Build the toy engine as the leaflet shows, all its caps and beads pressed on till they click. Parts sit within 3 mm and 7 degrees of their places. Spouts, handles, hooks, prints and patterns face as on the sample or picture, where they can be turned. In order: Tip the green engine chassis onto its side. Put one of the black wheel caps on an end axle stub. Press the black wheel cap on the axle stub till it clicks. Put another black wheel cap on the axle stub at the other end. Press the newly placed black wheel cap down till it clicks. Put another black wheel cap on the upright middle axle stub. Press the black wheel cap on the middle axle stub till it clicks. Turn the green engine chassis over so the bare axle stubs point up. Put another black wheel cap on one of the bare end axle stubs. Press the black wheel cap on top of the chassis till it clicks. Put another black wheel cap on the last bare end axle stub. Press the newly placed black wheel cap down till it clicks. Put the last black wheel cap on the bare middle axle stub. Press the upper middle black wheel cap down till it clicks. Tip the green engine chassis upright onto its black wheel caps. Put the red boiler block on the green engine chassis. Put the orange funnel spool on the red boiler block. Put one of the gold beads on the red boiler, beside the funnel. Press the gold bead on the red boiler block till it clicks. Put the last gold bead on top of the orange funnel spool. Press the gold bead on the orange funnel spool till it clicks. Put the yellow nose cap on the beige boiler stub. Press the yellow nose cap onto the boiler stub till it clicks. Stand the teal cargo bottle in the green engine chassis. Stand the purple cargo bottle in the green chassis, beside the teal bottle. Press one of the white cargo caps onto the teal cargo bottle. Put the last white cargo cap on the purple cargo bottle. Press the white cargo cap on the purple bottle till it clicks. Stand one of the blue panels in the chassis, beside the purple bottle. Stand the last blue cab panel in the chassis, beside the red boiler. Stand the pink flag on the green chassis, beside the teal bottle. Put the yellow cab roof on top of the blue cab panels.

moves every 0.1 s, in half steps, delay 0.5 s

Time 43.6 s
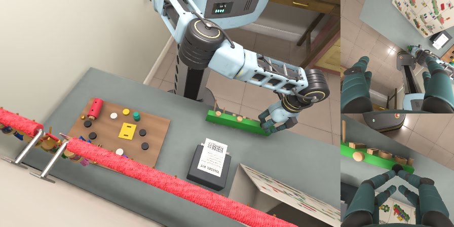C559 R593647325500600499600500508000t519492629i519505628m481506628r481493628e520575345 L631550322500600500403500476112t519566631i519434631m481434631r481566631e630524393

R499520503t500502499i500497499m500496499r500503499
R498524501t500498502i500504502m500503502r500498502
R498528501t500499501i500500501m500499500r500501500
R498528501500500500500t500502500i500495499m500495498r500505498
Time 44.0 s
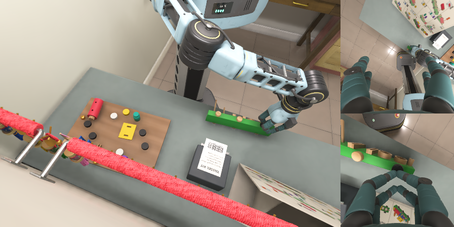C559 R593648325500600499600500508000t519491630i519506629m481507629r481493629e520576345 L631550322500600500403500476112t519566631i519434631m481434631r481566631e630524393

Rt500503499i500494498m500492496r500507497
Rm500494497
Rr500505498
Rt500504500i500493498m500493497r500507497
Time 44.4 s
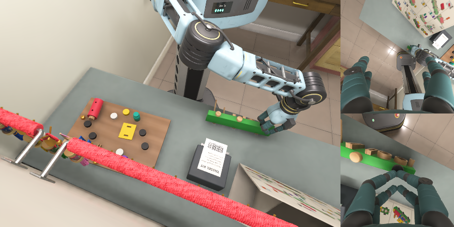C559 R592649325500600499600500508000t519492629i519507629m481508630r481492630e521577345 L631549322500600500403500476112t519566631i519434631m481434631r481566631e630524393

Rt500505499i500491497m500491496r500509496
Rm500490495r500510495
R501524502t500505499
R501516502r500509496
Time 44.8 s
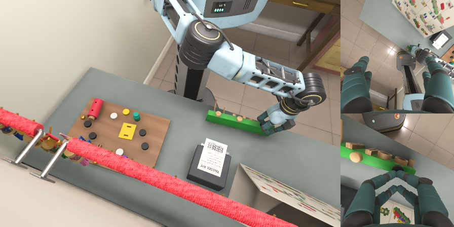C559 R592649325500600501600500508000t518492628i519505628m481506629r481493629e521578345 L631550322500600500403500476112t519566631i519434631m481434631r481566631e630524392

R501506502
R501496502
R496486501m500491496r500508496
R485472500t500499500i500499499m500498498r500502498e479478491
R464460497497498499500t500490501i500512501m500511501r500490501e462468485 Le497498499
R424456492497490499500t500483502i500520502m500519502r500482502e423466474
R386460485500480500500t500484502i500520502m500519502r500482502e386468474
R357464481500474500500t500490501m500513501e360472478
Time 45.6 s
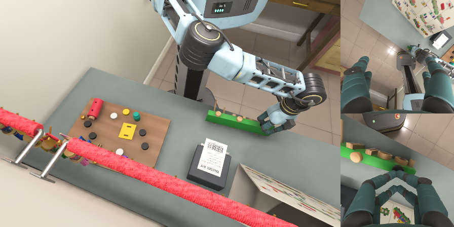C559 R592649325500600500600500508000t518492629i519504629m481505629r481494629e520577345 L631550322500600500403500476112t519566631i519434631m481434631r481566631e630524393

R342466476500470500500e349474489
R336468477501470502500e348476502
R334472478501470502500e353478515
R332480478501470502500
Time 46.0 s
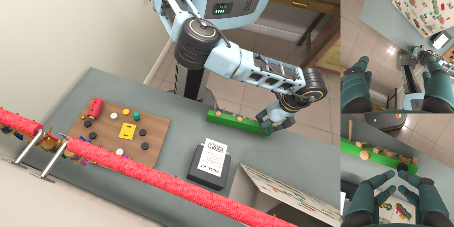C559 R586643324500600499599500511019t518481631i519516630m481516631r481483630e510572342 L631550322500600500403500476112t519566631i519434631m481434631r481566631e630523393

R332490478501470502500
R332502478501472502500
R332514478501472502500
R334528478501472502500e391512561
